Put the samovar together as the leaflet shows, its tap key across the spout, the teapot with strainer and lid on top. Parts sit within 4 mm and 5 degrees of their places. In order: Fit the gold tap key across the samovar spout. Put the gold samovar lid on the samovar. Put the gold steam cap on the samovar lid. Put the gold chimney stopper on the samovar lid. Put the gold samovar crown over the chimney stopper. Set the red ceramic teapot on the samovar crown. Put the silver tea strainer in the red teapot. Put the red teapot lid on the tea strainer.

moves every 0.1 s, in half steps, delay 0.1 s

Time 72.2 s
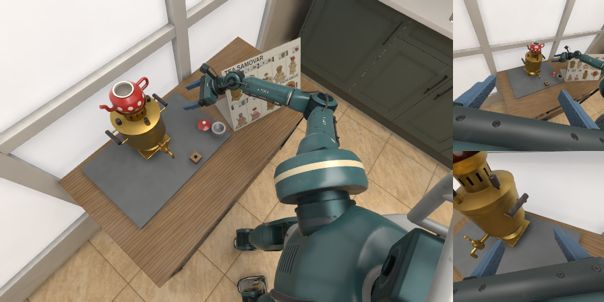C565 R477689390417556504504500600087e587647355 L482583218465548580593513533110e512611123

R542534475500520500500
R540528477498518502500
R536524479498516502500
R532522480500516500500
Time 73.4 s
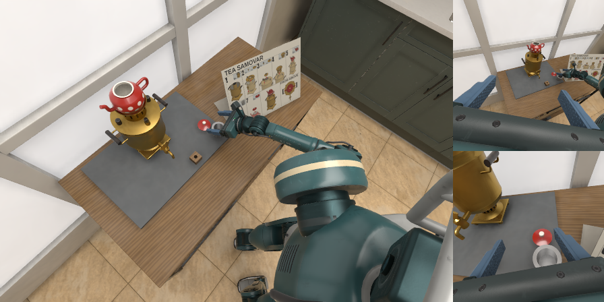C565 R509710375428555543552500586087e611668311 L482583218465548580593513533110e512611123

R568542481500532500500
R545532491500524498500
R522518498500514498500
R508508501500506500500
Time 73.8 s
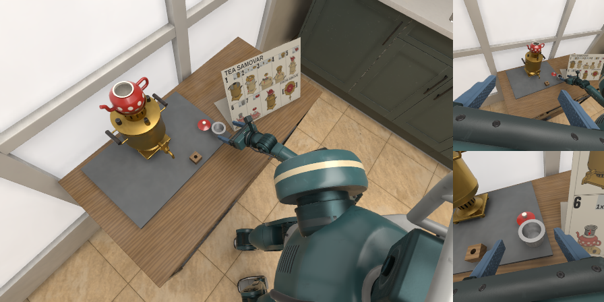C565 R519717372437556555566500575087e609674293 L482583218465548580593513534110e512611123

hold
hold
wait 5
R491506507
R485514515
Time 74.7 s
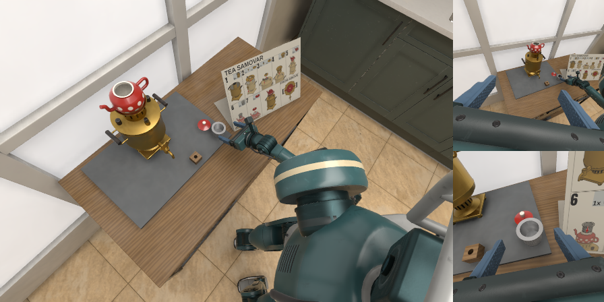C565 R519717372438555556567500574087e608674291 L482583218465548580593513533110e512611123

R476520522
R470526526e461526517
R470526526e453530510
R474524524e455526507
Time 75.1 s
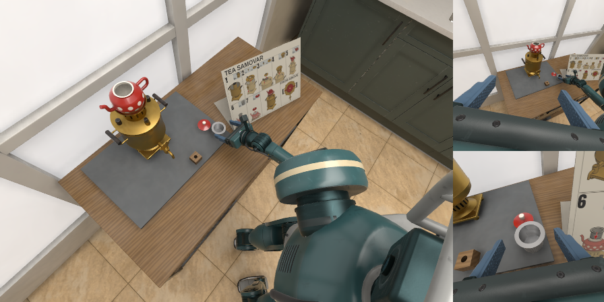C565 R514722377438555556567500574087e603678295 L482583218465548580593513533110e512611123

R481518519
R487512511498500500468
R494506506
R496502502
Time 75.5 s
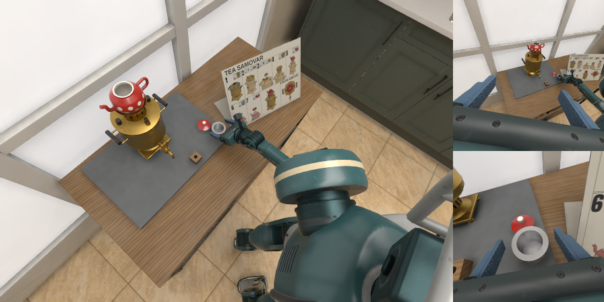C565 R510726381438556555567501574087e596682297 L482583218465548580593513534110e512611123

hold
hold
hold
hold
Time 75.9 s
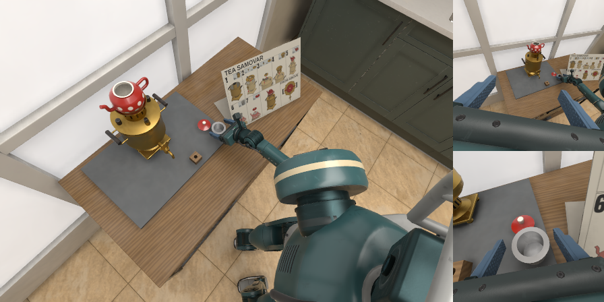C565 R509726381438556555567501574080e595683297 L482583218465548580593513534110e512611123

hold
hold
hold
R498482500500498500500
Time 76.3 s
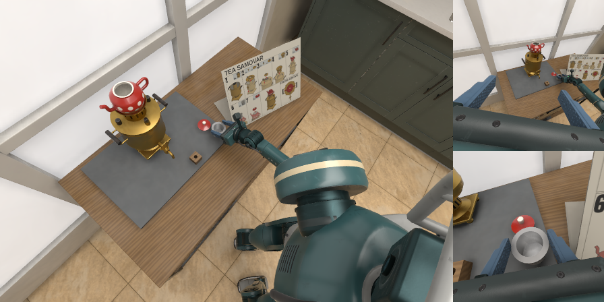C565 R509726381438556555567501574064e595683297 L482583218465548580593513534110e512611123

R494460498500496500500
R480434495500492500500
R467416491500488500500
R455408487500484500500
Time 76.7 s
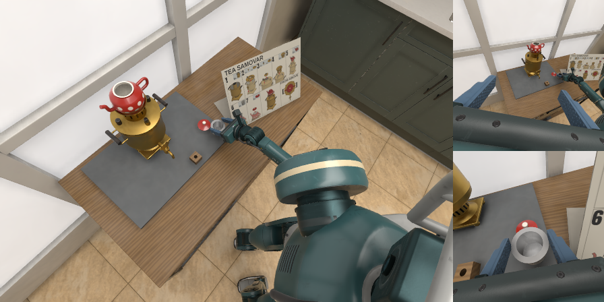C565 R507718380436556553564501577064e597682299 L482583218465548580593513533110e512611123

R447408482500482500500
R446408478500478500500e497486566
R446410474500474502500
R444412472500474500500
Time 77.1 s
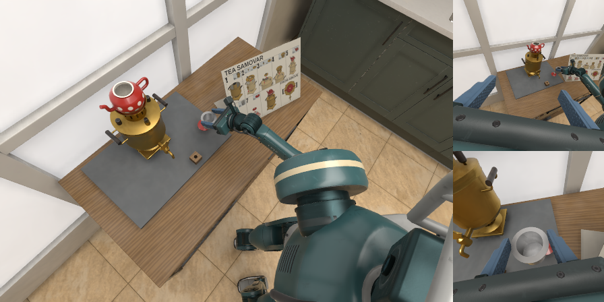C565 R496697377430556544553501585064e596680309 L482583218465548580593513534110e512611123

R442410474500476500500
R442410478500482500500
R441412480500486500500
R441414482500490502500
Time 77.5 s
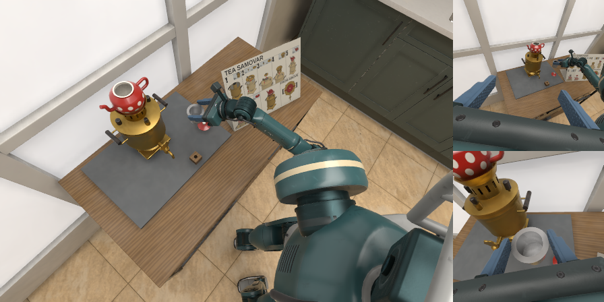C565 R482675370423556530537500593064e587675330 L482583218465548580593513534110e512611123

R439414483500494502500
R437414483500496500500e426464575
R437416485500496500500
R437416487
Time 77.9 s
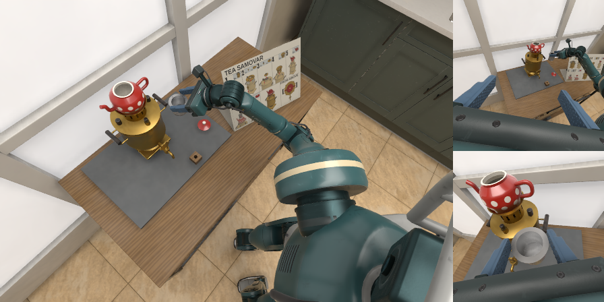C565 R470658367421556527533501595064e575670342 L482583218465548580593513534110e512611123

R437416487500498500500
R437418487500498500500
R439426489500496500500
R450444492
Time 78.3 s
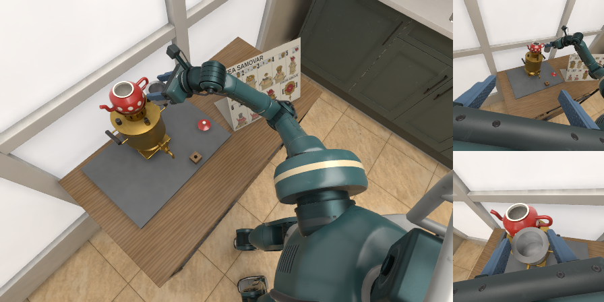C565 R455637364421556525531501595064e554652358 L482583218465548580593513534110e512611123

R466464495500496502500
R482484499
R494496500
hold
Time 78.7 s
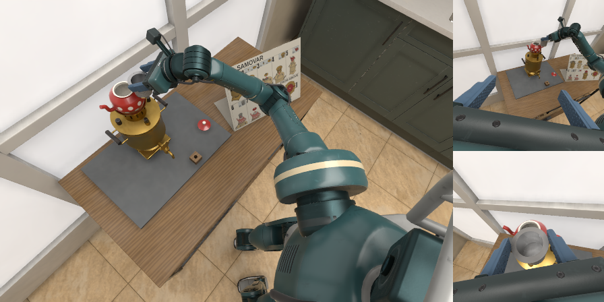C565 R448631363420556524529501596064e551647361 L482583218465548580593513534110e512611123

hold
R482500503
R461500507500498500500
R445500512e481448517
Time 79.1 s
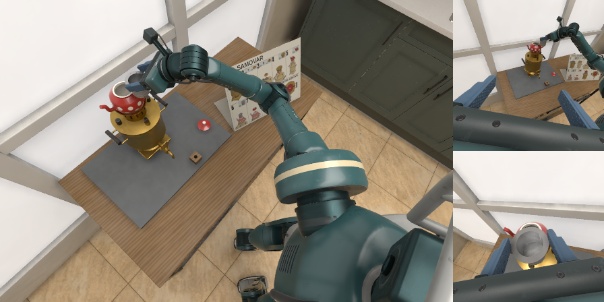C565 R446631364420556523529501596064e550645361 L482583218465548580593513534110e512611123

R439500513e481436519
R449500512e481448513
R465502509498498502500e487464507
R479508506
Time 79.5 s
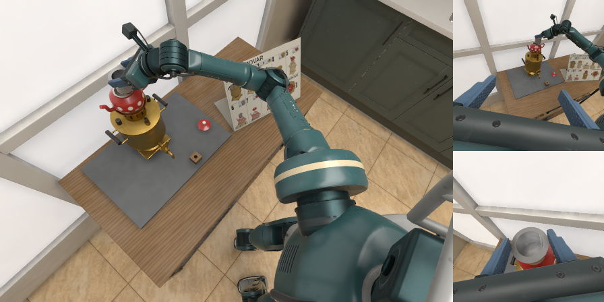C565 R434631366420556523528501596064e546633364 L482583218465548580593513534110e512611123

R490512503
R494516500
R498516500
R500522500
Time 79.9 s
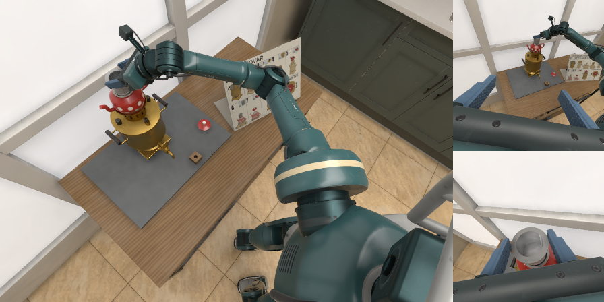C565 R432634367420555522527502596064e545632365 L482583218465548580593513534110e512611123

R500528500
R500538500
R502546500
R500540500
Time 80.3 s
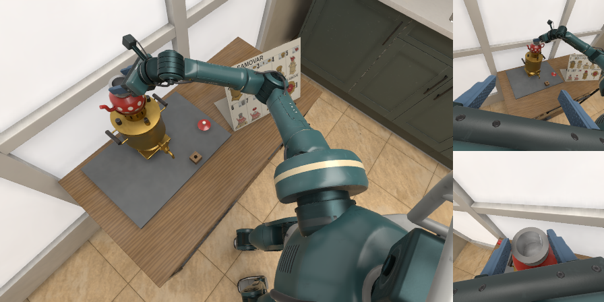C565 R432641367420556522527502596064e546636364 L482583218465548580593513533110e512611123

R500528500
R500516498
hold
hold
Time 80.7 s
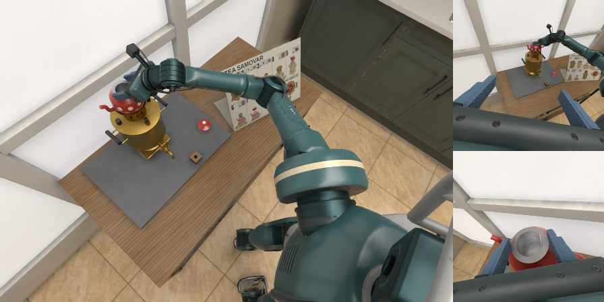C565 R432646367420555522528502596064e547640363 L482583218465548580593513533110e512611123

R500500500
R500500500500500500515
hold
hold
hold
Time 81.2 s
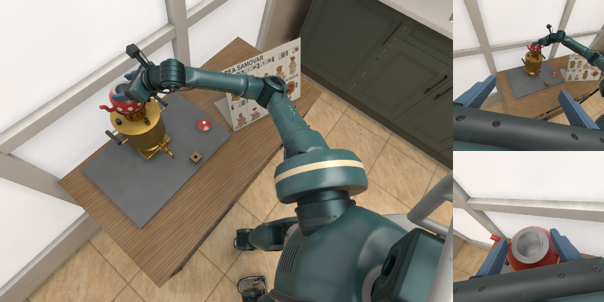C565 R432646367420555522528501596078e547640363 L482583218465548580593513534110e512611123

R502498500
R514490497
R529482492
R551478490500502500500
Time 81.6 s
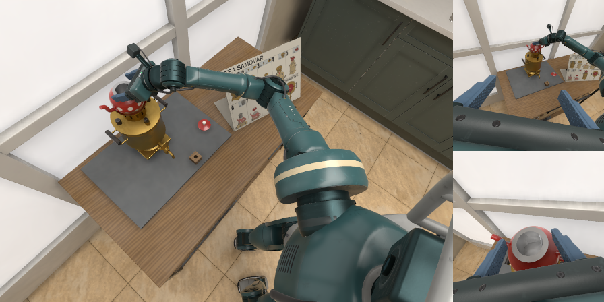C565 R433645367420555522527502596079e548640363 L482583218465548580593513533110e512611123

R569482489500504500460
R583506494500504500500
R588530503500506500500
R583554510502506500500
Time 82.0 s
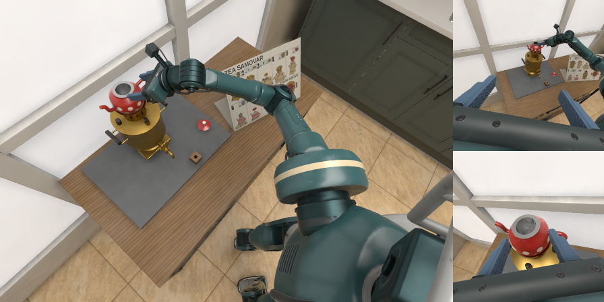C565 R447643364420555523529502596065e557649360 L482583218465548580593513533110e512611123

R573570512502506500500
R563580515500508500500
R557584516500508500500
R553586518500508500500
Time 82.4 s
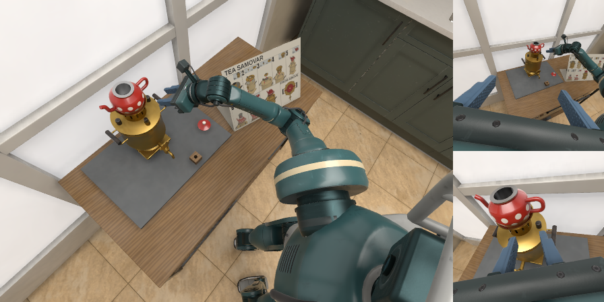C565 R465660367421555528534501594039e577667345 L482583218465548580593513533110e512611123

R551586520500510500500
R549588520500510500500
R549588520500510500500e552516448
R551588520500510500500
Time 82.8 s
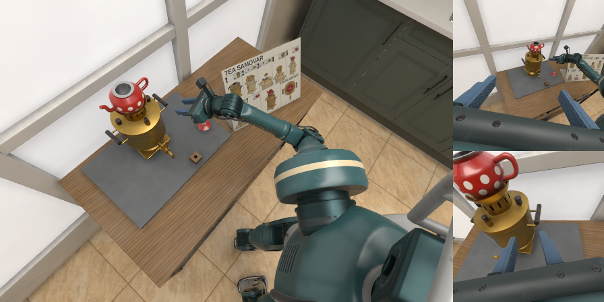C565 R475676371423555533540501592039e586672335 L482583218465548580593513533110e512611123

R551588520500508500500
R551586520500508500500
R551586520500510500500
R553586520500510500500
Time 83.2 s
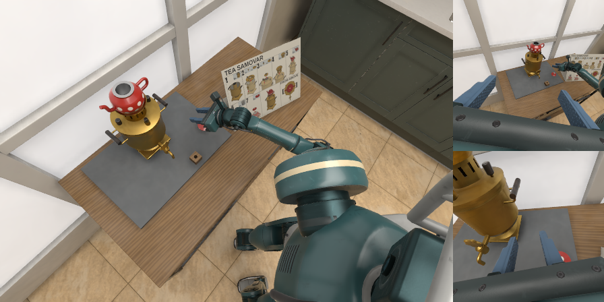C565 R486696375425554538546501589039e596674324 L482583218465548580593513533110e512611123

R552586522500510498500e520502469
R550582522500512500500e516502475
R547576520500512500500
R535558515500510500500
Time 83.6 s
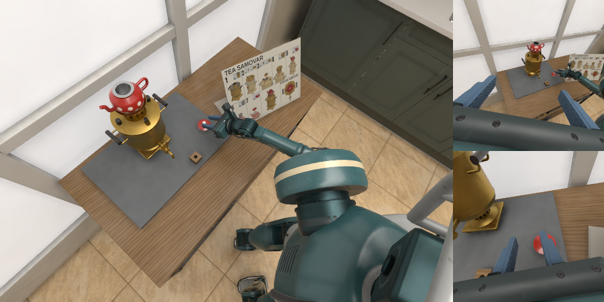C565 R498715380429554544553501585039e601674316 L482583218465548580593513533110e512611123

R521538512500508500500
R510520507e491510483
Re495506490
hold
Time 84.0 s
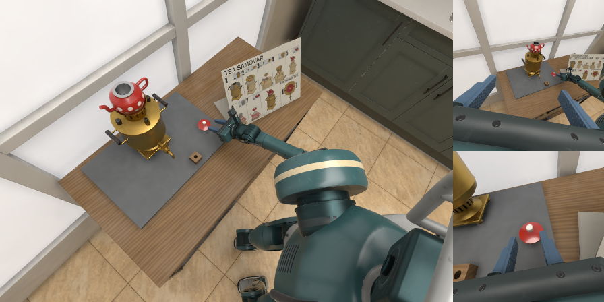C565 R503724383431554548558501582039e600676312 L482583218465548580593513533110e512611123

hold
R492504505
R483510513
R472518520502502498500
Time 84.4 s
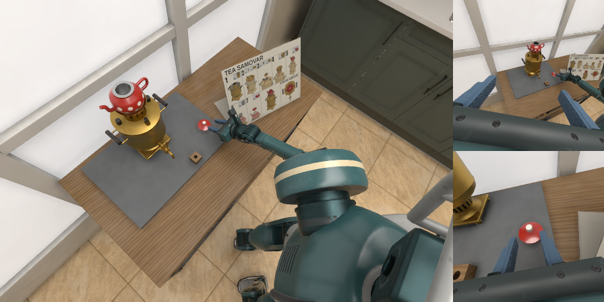C565 R503725383431554548558501582039e599677313 L482583218465548580593513533110e512611123

R466524524
R466526524
R470522522
R479518514
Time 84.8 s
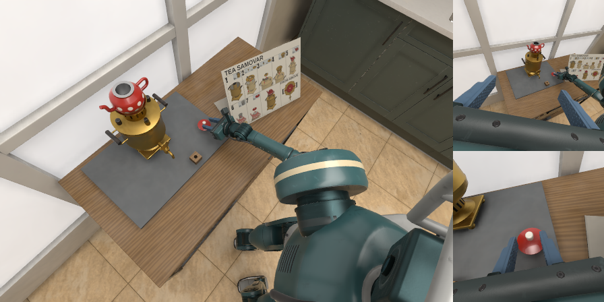C565 R496729388432554549558500581039e591680316 L482583218465548580593513534110e512611123

R485512509500500500469
R494506506
hold
R498500500
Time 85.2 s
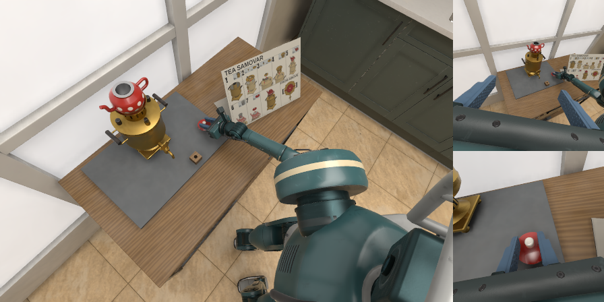C565 R492732391432554549559500581026e587681319 L482583218465548580593513534110e512611123

hold
R500500500
hold
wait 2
R496484498500498500500
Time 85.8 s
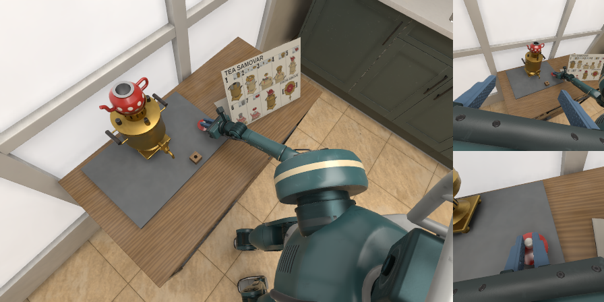C565 R492732391432554549559500581014e587681319 L482583218465548580593513534110e512611123

R493464491500494500500
R479440480500490500500e519486515
R470424470500486500500
R465414465500486500500
